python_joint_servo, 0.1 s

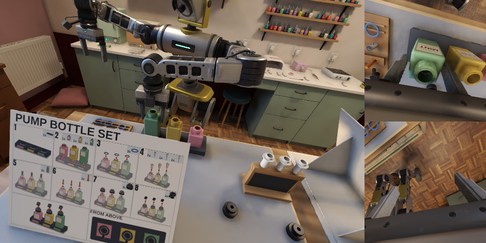R joints 5 100 15 124 -70 101 -143, 300 -360 249, 0 0 -100, 0 -100 0, 110. L joints 99 23 -99 102 -83 82 97, 409 43 133, 0 0 -100, -32 95 0, 66. Torso joints 384. Base. Camera 837 343 533, -73 -30 -62, -45 88 11
right.servo_j([0.093, 1.741, 0.269, 2.167, -1.220, 1.767, -2.495])
right.gripper.move(0.110)
left.servo_j([1.719, 0.398, -1.734, 1.774, -1.454, 1.437, 1.685])
left.gripper.move(0.066)
torso.move(0.384)
base.move(0.000, 0.000, 0.000)

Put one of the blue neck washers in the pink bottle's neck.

right.servo_j([0.096, 1.736, 0.267, 2.169, -1.224, 1.769, -2.494])
left.servo_j([1.752, 0.399, -1.715, 1.770, -1.418, 1.463, 1.675])
torso.move(0.385)
